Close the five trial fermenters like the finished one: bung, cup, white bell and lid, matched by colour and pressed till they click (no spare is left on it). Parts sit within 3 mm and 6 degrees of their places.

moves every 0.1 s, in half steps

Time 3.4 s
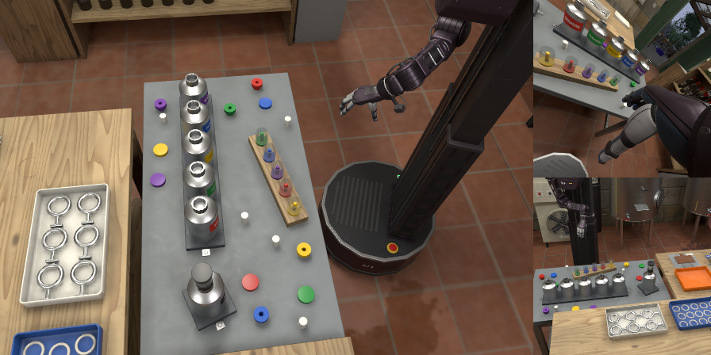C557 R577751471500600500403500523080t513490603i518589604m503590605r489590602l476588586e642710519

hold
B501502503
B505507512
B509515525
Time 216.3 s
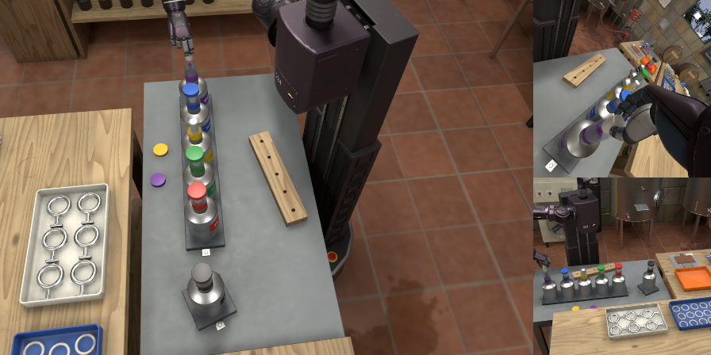C557 R447734518500600500528500404016t513523604i520552605m505551605r492535547l482535543e491664567

hold
R500510496
R497520495
R498532496
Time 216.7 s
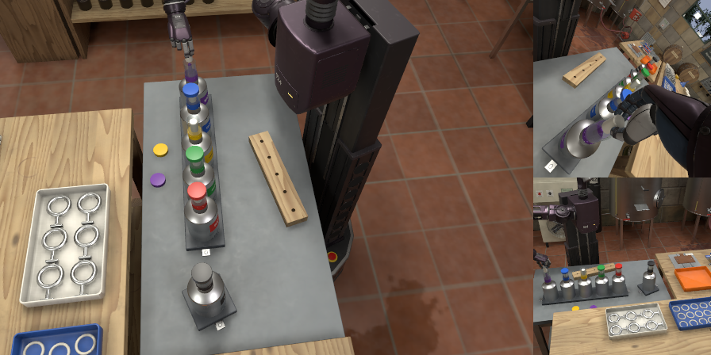C557 R447736518500600500528500404016t512523604i520552605m505552605r492536547l482535543e490665567

R499538498t502511497
R499536498
R501528497
R501514497
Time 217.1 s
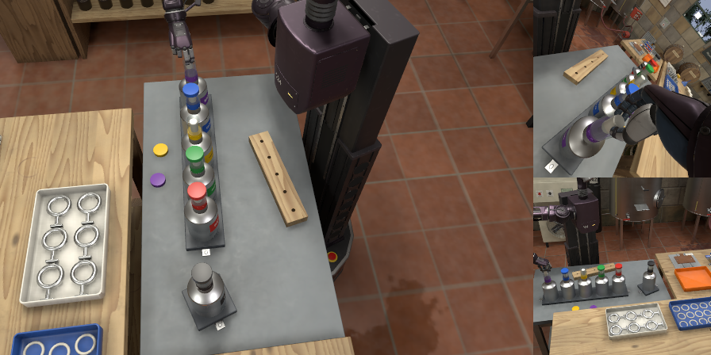C557 R447743518500600500529500404016t512523604i520552605m505551605r492536547l482535543e487667566

R501504497
hold
hold
Rt500506499i500497499m500497499
R501498497t500501500i500500501m500500501
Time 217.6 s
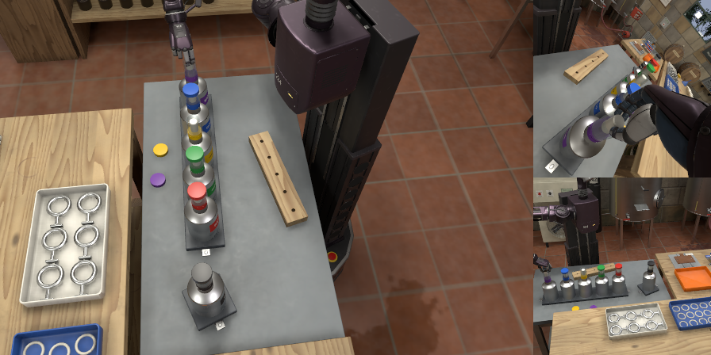C557 R447744518500600500528500404016t512523604i520552605m505552605r492536547l482535543e487667566

Rt500498500i500502500m500502500
Rt500496500i500504500m500504500
Rt500490499i500511499m500514499r500500501l500500501
Rt500491500i500511500r500497503l501498502
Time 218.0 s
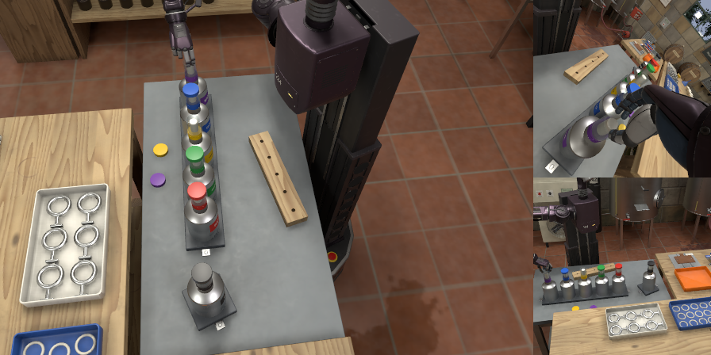C557 R447744518500600500528500404031t512516604i520560605m505560605r492536548l482535543e487667566

Rt500495500m500508500r500498505l500498504
Rr500499503l500499503
Rr500500502l500500502
Rr500500502l500500501
R496496495t500493500i500508500m500508500l500500501
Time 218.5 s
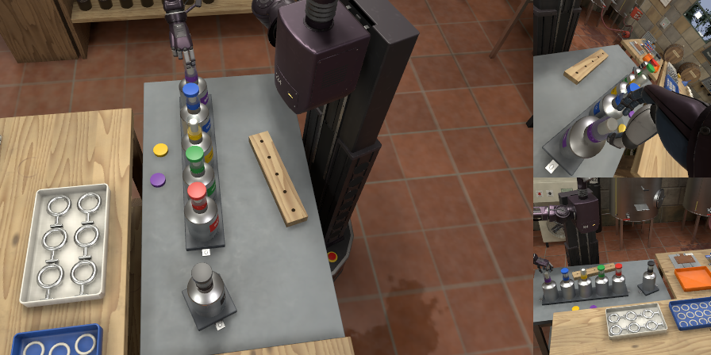C557 R447744518500600500528500404039t512513604i520565605m505565606r492534552l482533547e487667566

R483486488t500485500i500516500m500516500r500500502l500500501
R466482474501496502500r500500502l501500501
R444498455500492500500l501500501
R429520438500490500500r500500502l500500501
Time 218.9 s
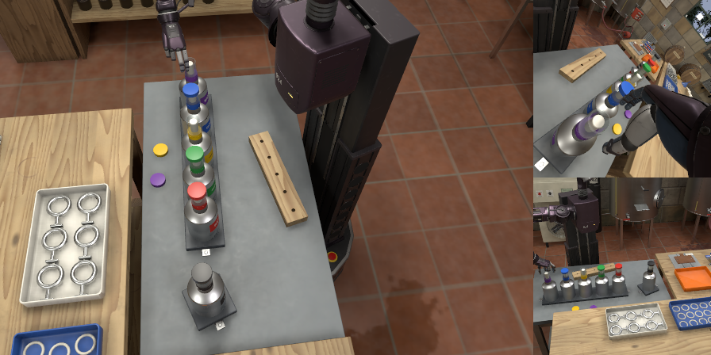C557 R440742513500600500531500405068t512499604i520580605m505580606r492534554l482533548e482670564

R427538428500488500500l500500501
R435548426501486502500l500500501
R447558428501486502500
R458566429501486502500l500500501
